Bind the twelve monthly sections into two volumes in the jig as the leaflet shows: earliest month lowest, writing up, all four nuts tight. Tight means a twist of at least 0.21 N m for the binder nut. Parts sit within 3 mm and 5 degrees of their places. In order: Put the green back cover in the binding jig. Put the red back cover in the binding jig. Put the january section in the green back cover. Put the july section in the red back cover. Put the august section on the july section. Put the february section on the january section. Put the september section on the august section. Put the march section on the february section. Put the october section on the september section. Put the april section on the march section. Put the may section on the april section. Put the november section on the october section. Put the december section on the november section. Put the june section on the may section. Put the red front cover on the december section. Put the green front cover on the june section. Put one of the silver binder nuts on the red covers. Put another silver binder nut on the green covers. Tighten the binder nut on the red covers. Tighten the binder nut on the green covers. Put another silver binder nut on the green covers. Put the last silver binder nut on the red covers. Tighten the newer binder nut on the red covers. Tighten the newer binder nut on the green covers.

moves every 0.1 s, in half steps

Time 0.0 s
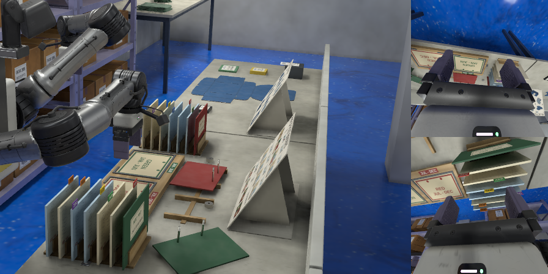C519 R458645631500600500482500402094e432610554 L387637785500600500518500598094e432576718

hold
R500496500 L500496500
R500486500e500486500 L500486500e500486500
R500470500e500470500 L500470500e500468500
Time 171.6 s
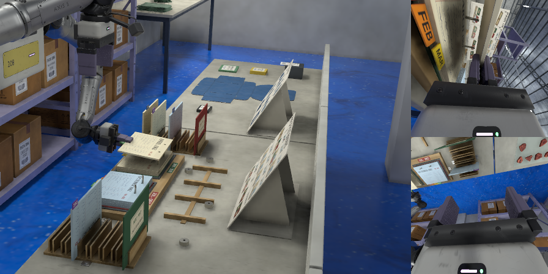C519 R445582592500600500481500402094e390559535 L445688765598510483509400499006e400615817

hold
L500500502500502500500
L502502504
L502508504500502500500
L500514500
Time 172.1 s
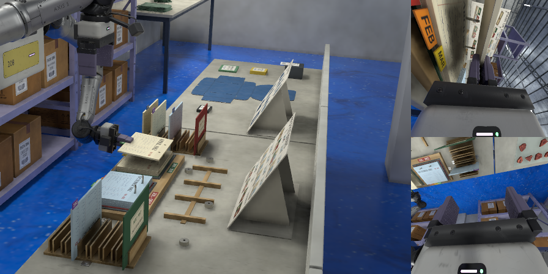C519 R445582592500600500481500402094e390559535 L445689766598510482510400498006e401615817

L500516498
L500516498
L500516500
L500514500
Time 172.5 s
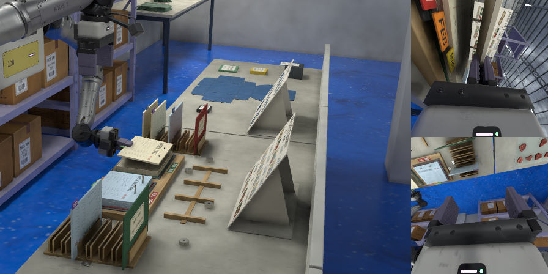C519 R445582592500600500481500402094e390559535 L445693766598510482510400499006e401618815

L500514500
L500514500
L500510500
hold
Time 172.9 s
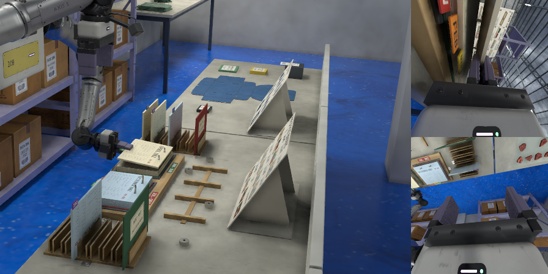C519 R445582591500600500481500402094e390559535 L445696766598510482510400498006e401620814

hold
hold
L502508500
L502516500500500500510
L500512500500500500507
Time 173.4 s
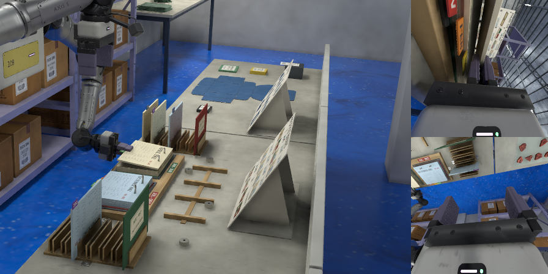C519 R445582592500600500481500402094e390559535 L445697766598510482510401498006e400621814

Le508502497
hold
hold
hold
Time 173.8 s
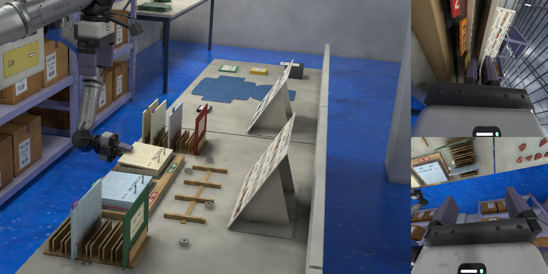C519 R445582592500600500481500402094e390559535 L445698766598510482510400498012e402621813

L500502500
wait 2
L494502502
L488500503
L473500506
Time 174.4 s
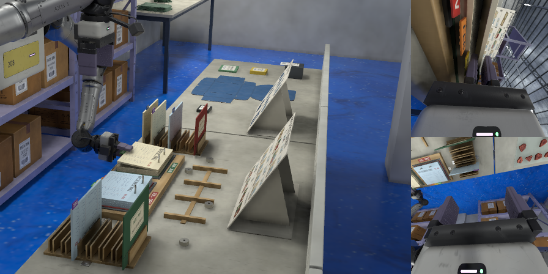C519 R445582592500600500481500402094e390559535 L445698766598510482509400498012e401621813

L459500507
L451492508
L449480510
L455460511
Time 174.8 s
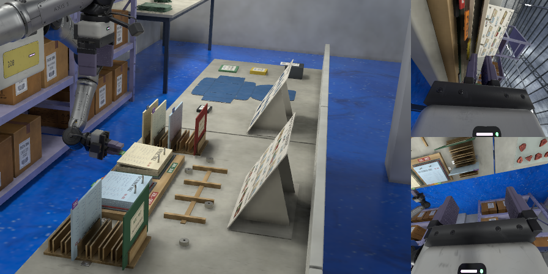C519 R445582591500600500481500402094e390559535 L435696768598510482510401498013e398620815

L467442514500502502512
L490430521501502508500
L510422531503502516500
L523422542504502524500
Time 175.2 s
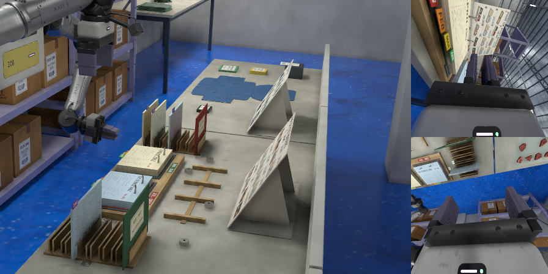C519 R445582591500600500481500402094e390559535 L431682772597517481517401497016e396604823

L530428552506504531500
L534434559508504533500
L536436561507504535500
L537446567507502537500
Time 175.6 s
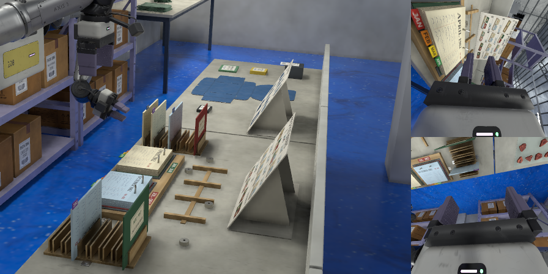C519 R445582592500600500481500402094e390559535 L438667784589540480540409492025e392574828

L537458573507500537500
L540472577507500535500
L542482583509498535500
L544488586509496537500
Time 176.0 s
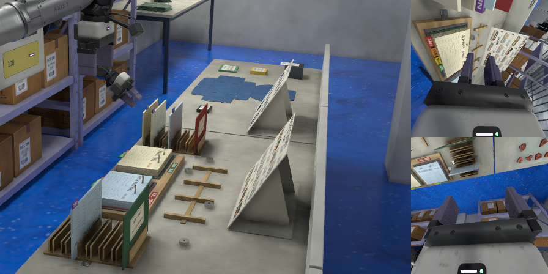C519 R445582592500600500481500402094e390559535 L446660801575564483562423488025e387555827

L542490583509496537500
L534494579509498535500
L527496572509498535500
L517498561507498537500
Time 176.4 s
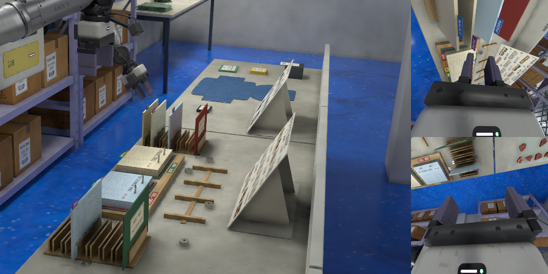C519 R445582592500600500481500402094e390559535 L454659818556582489581443485025e387550826

L510498553507498537500
L503500546507500537500
L499502544509500537500
L499502544509500537500
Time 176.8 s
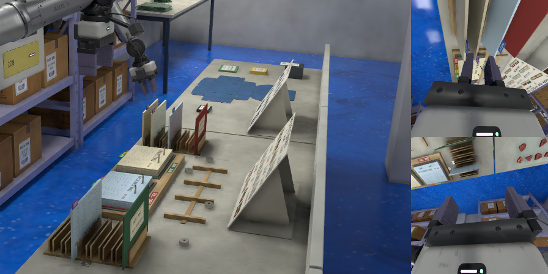C519 R445582592500600500481500402094e390559535 L455658828532595494593468483025e392549824

L499502544507500537500
L499508540507500535500
L497516534506500531500
L498532524504500522500
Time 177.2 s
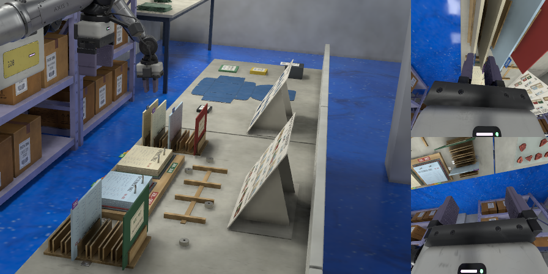C519 R445582592500600500481500402094e390559535 L455660836510600498598490482025e397554825

L499546516503500514500
L499558508
L500564502502500502500
L500558500
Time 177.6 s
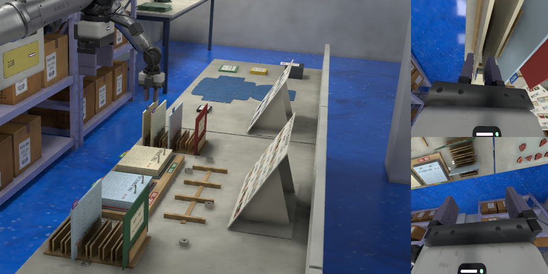C519 R445582592500600500481500402094e390559535 L454672839500600500598500482025e399567826

L500546500
L500532500
L500520500
L500508500
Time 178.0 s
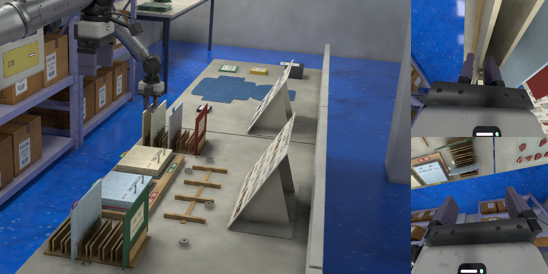C519 R445582592500600500481500402094e390559535 L454679839500600500598500482025e399574827

L500502500
hold
hold
L500500500500500500475
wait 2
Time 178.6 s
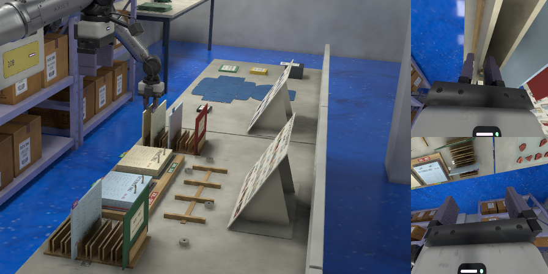C519 R445582592500600500481500402094e390559535 L454680839500600500598500482021e399575827

hold
hold
hold
hold
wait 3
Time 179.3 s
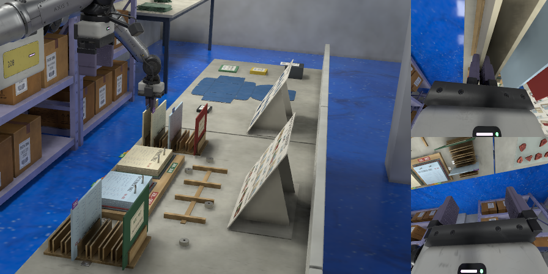C519 R445582592500600500481500402094e390559535 L454680839500600500598500482006e399575827

L500490500
L500478498
L500456494
L499438486
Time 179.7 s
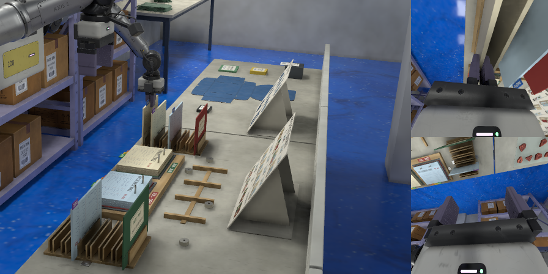C519 R445582591500600500481500402094e390559535 L454673838500600500598500482006e399570827

L494426469
L492424451496500500500
L487434431490500501500
L483452412484500505500
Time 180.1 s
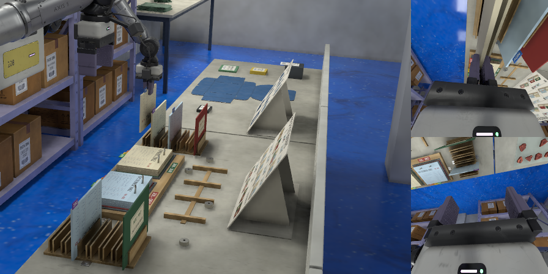C519 R445582592500600500481500402094e390559535 L452659826500600496598499482006e399553824

L480472398477500506500
L478486390469500506500
L478496390465500505500
L478504394468500502500
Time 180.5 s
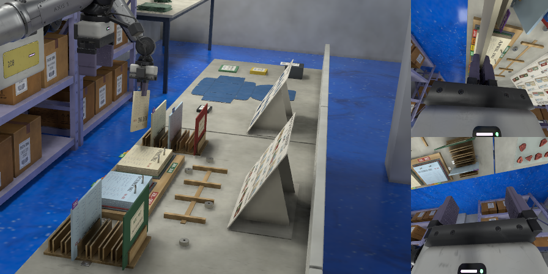C519 R445582592500600500481500402094e390559535 L448656804497597475598499483006e397549824

L481504408472500494500
L482504424479500484500
L486502447486500473500
L487502459493498465500
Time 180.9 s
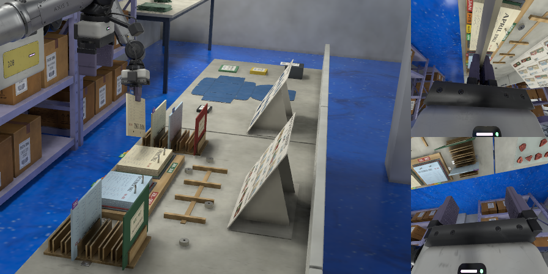C519 R445582591500600500481500402094e390559535 L445657789511592463597482484006e394550824

L488504467495498463500
L488506469497498464500
L488508469497498462500
L488510469497496462500
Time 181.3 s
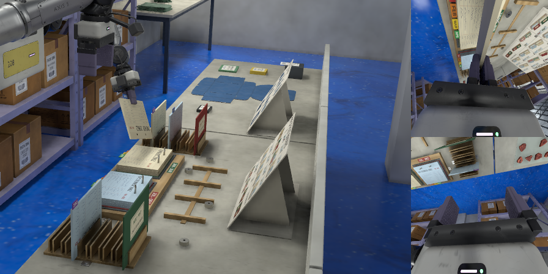C519 R445582592500600500481500402094e390559535 L442659782537585462588455486006e392548824

L492514469497496462500
L494518471499496462500
L494522473501494462500
L496524476501492462500
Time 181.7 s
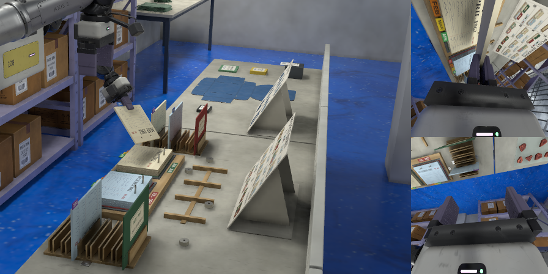C519 R445582592500600500481500402094e390559535 L441663776561571464573432489006e394556826

L500528478501492462500
L502532480503490462500
L501534482503488462500
L503536482503488464500
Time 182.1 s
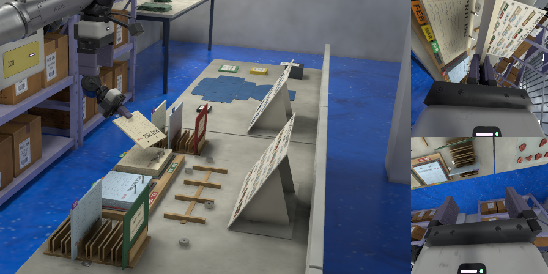C519 R445582592500600500481500402094e390559535 L441670772580552471552415492006e395574828

L507538481501488464500
L509538481499488462500
L509540481499488464500
L511540483499488466500
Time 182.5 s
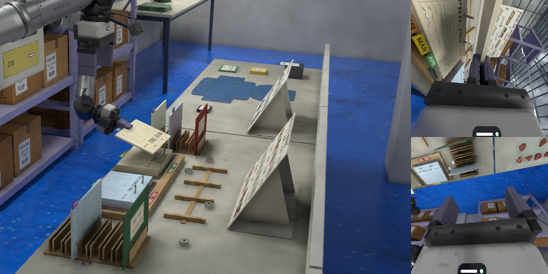C519 R445582592500600500481500402094e390559535 L443678768594528479528404495006e394596825

L511540485498490470500
L509538489498492476500
L504532494497496484500
L502526498497498490500
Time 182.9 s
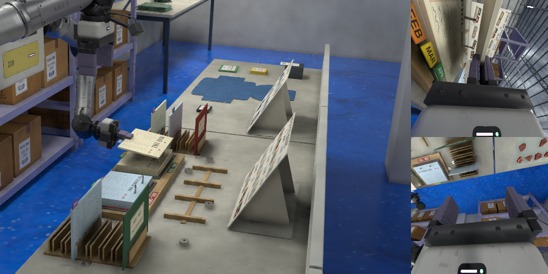C519 R445582591500600500481500402094e390559535 L445686766598512483512401498006e393612820

L500518500498500494500
L500512500500500496500
hold
hold
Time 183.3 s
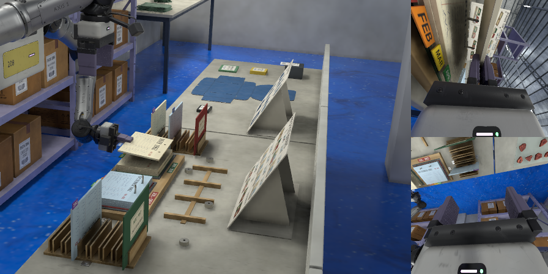C519 R445582591500600500481500402094e390559535 L445688766598510483510401498006e392616819

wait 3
L500500500
hold
hold
L498500500500502498500
L498504502
L500510502498502500500
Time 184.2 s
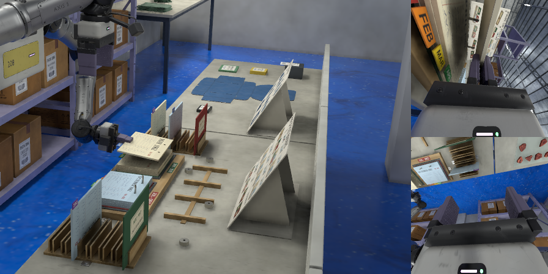C519 R445582592500600500481500402094e390559535 L445689766598510482510400498006e392616819

L500514500
L500516500
L500518500
L500518500
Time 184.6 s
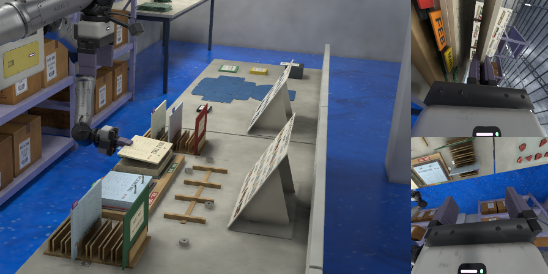C519 R445582591500600500481500402094e390559535 L445692766598510481510400499006e392618817

L500516500
L500518500
L500516500
L500510500
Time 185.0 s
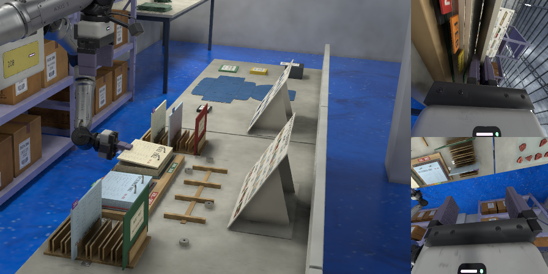C519 R445582591500600500481500402094e390559535 L445696766598510481510400499006e392621816

hold
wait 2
L500500500500500500510
L500500500500500500507
hold
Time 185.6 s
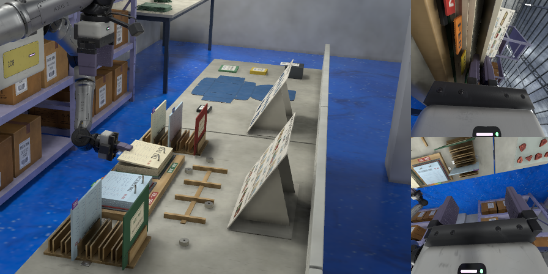C519 R445582592500600500481500402094e390559535 L445696766598510481510400498009e391622816

hold
hold
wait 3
L494500502
L488500503
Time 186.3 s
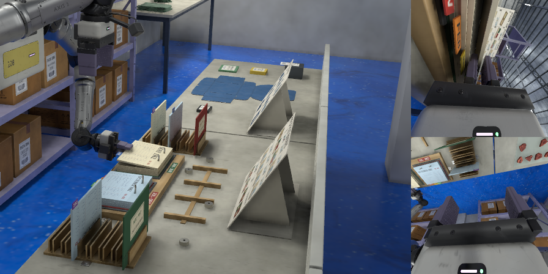C519 R445582592500600500481500402094e390559535 L445696766598510481510400499012e391621816

L473500506
L461498507
L453492508
L451480510
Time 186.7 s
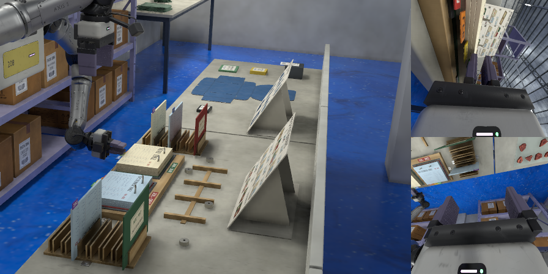C519 R445582592500600500481500402094e390559535 L438696767598510481510400499013e389620817

L459462511
L475446508502498502512
L507438509502494506500
L540440507503488508500
